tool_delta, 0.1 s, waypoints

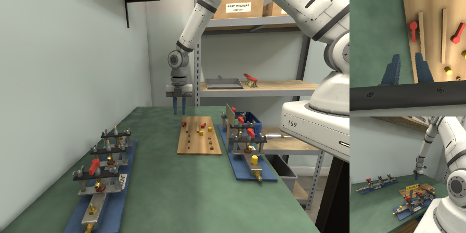R 15 235 781, 0 100 0, 99 0 -14, 25. Base. Camera 320, -1 31 95, 100 3 0

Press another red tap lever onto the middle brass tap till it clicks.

R539512514500501502500 B499500500
